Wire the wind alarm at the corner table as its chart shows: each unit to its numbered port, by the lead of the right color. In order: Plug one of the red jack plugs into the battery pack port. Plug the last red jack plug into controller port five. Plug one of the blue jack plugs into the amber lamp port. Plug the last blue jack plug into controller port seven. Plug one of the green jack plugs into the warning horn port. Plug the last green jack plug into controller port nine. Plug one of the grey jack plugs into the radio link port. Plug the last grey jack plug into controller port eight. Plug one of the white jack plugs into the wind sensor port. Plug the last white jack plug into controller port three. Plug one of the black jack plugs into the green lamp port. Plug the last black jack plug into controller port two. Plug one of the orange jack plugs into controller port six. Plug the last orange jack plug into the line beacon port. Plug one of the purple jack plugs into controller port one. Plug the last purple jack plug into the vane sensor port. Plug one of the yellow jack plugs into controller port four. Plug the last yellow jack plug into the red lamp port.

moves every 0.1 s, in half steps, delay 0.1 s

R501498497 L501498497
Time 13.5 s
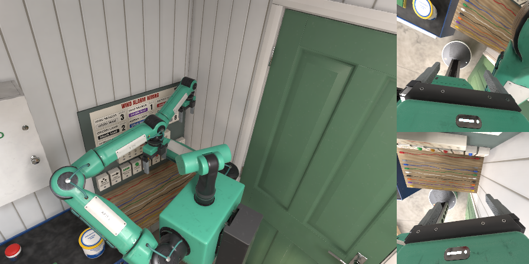C536 R500710571500600499553501585110e461695498 L469705459501600499552500585110e409665391

R501494497 L501496497
R503486496e500492500 L501488497e498492501
R503476496e500480500 L503476496e497480499
R503466496e500468500 L503466496e497470499
R501456497e500462500 L503456496e498464501
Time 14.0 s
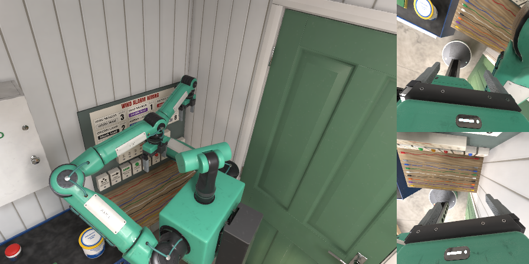C536 R500706571500600499553501585110e461692498 L469701459501600499552500585110e409662391

R501446497e501456502 L501446497e498460501
R501446497e501456502 L501448497e498458501
R501452497e500458500 L500456496e497460499
R501456497e500462500 L500458496e497462499
R503458496e500462500 L501458497e498464501
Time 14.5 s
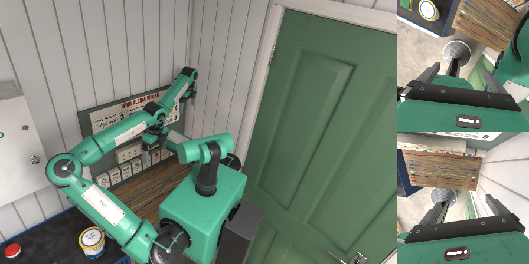C536 R500694571500600499553501585110e462681498 L469689459501600499552500585110e410651391

R503458496e500464500 L503458496e498464501
R503460496e498464501 L503460496e496464502
R501458497e498462501 L501458497e496462500
R501454497e500460500 L501456497e497460499
R500456496e500462500 L501458497e497462499
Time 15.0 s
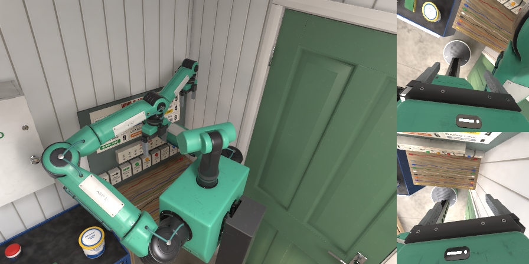C536 R500683571500600499553501585110e462670498 L469678459501600499552500585110e410640391

R502456495e500462500 L502458495e498464501
R503460496e500464500 L502460495e496466502
R501460497e498464501 L503460496e496466502
R501458497e500462500 L501458497e498462501
R501458497e500462500 L501460497e497462499
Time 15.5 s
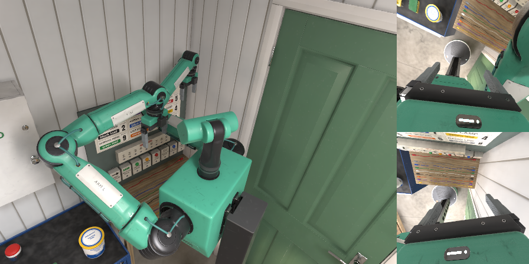C536 R500672571500600499553501585110e461659498 L469667459501600499552500585110e410630391

R503456496e500462500 L501458497e497462499
R503458496e498462501 L503458496e496464502
R503460496e498462501 L503460496e496464502
R500464496e497466499 L501466497e496464500
R500474496e497474499 L500474496e496472500
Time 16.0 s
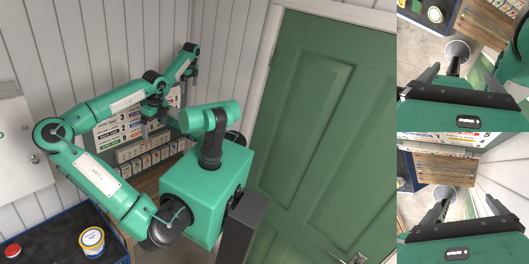C536 R500662571500600499553501585110e461648498 L469657459501600499552500585110e410619391

R501486497 L500486496e496488500
hold
hold
hold
hold
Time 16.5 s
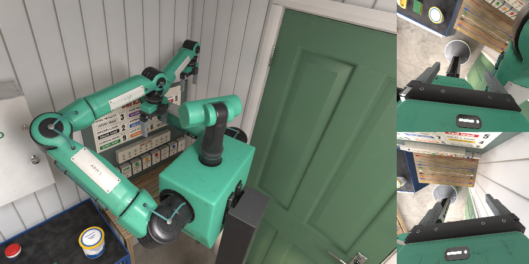C536 R500659571500600499553501585110e461645498 L469654459501600499552500585110e409614391

R505498496502500499460 L505498496502500499460
R513506498501502493460e498502496 L504500494504496494460
R522516505501502484460e496510495 L505502491505492487460
R534524510503502474476e493534503 L506502488507488477464
R542530513505504464500 L508502489510486471500
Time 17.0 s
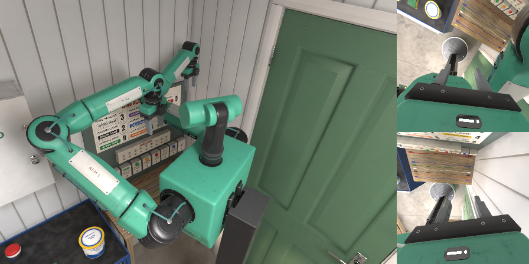C536 R503662572508600500554496584051e461645497 L470655459507600502549495587049e407616389

R546530513504504462500 L508502489510482466500
R545526512503502461500 L510500489509482467500
R548520508503502461500 L510496489509482467500
R546518504503500461500 L512494488509482467500
R544512503503500461500 L511494490509480467500
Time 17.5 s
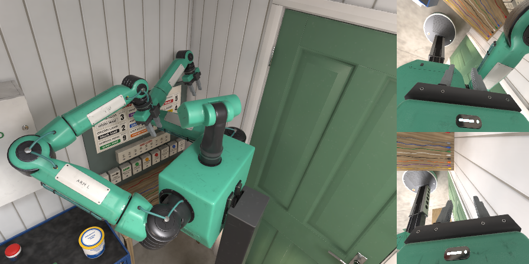C536 R515670576542591503550475583051e459661499 L472655457535593514529475592042e398626380

R538508504502500462500 L509492491507480468500
R535506503502498462500 L506490495507480468500
R532504502501498460500 L505488496507480468500
R529500500501498460500 L503486496507480468500e482540458
R527496500500496462500 L504486498507480468500e484538457
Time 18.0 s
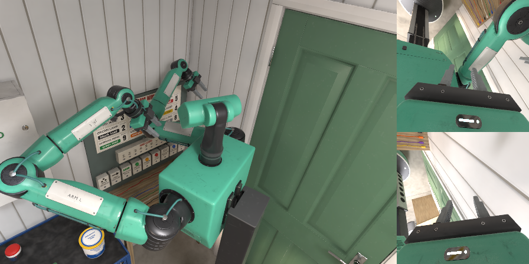C536 R524672577571570504537457583051e459678499 L473653456556578528503464593042e392638369

R524492500500496462500 L502486499507480468500
R520490499499496461500 L500484500507480468500
R515490499499496461500 L496484502507480468500
R513490500497496461500e511558486 L493484503504480467500
R509488500497496461500 L493484503504480467500
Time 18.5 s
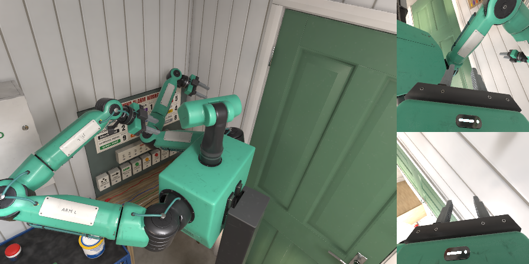C536 R529670578591541507517449584051e461694497 L472649456569557544474462589042e389647358

R504486500497494461500 L492484506507478468500
R503486501497494461500 L488486508507478468500
R500488500495494462500 L486486507505480469500
R496488502495494462500 L484488508505480469500
R492488502495494462500 L481488511507480468500
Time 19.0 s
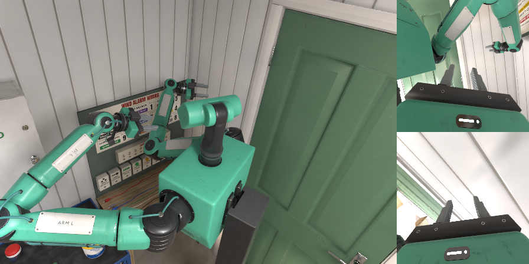C536 R529667578599508511494450586051e466709494 L468646458573533560447470580042e387657349

R488488503495494462500 L479490512507480468500
R486490502495494462500 L477490513507478468500
R483492502495494462500e529552486 L476492514508478470500
R480496501494494461500e530550484 L473492513509480469500
R475498503493494461500 L471496514509480469500
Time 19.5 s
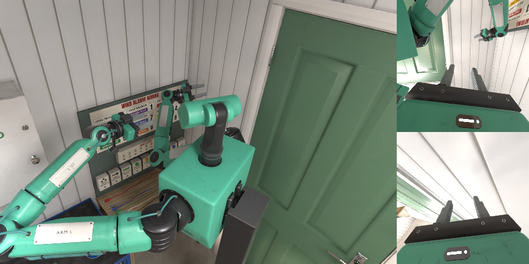C536 R524664579595474517473459587051e473724490 L461643462565508575426484566042e388664341

R470500503493494463500 L469498515509480469500
R470502501493494463500 L469498515512480470500
R469506499493494461500 L469500515512480470500
R464508499493492461500 L471502514514480469500
R462512498493492463500 L470504512514480469500
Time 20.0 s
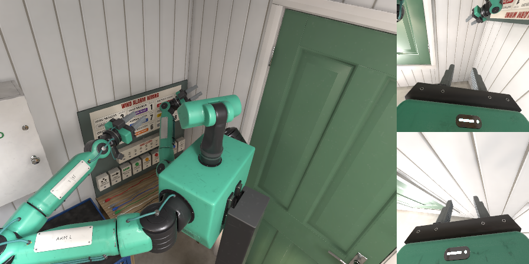C536 R515665580580445525457478588051e482737485 L452643466549483585413501550042e389672336

R459516498493494463500 L469506510517482470500
R456520497493494461500 L470504508517482472500
R455524495493494461500 L474506506517482472500
R454526491493492461500 L475506503519484471500
R455530488492492464500e547534473 L475506499521486470500e518602524
